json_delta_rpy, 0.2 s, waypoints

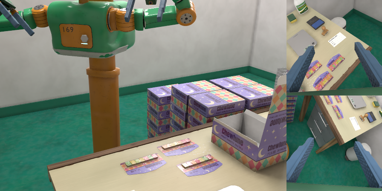R 308 -89 346, 19 76 -63, 89 14 43, 80. L 321 327 399, 81 8 -58, 6 -100 -4, 80. Camera 1120 576 495, -89 -28 -37, -30 95 0

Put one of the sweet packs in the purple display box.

{"left": {"position": {"x": 0.3, "y": 0.2, "z": -0.3}}}
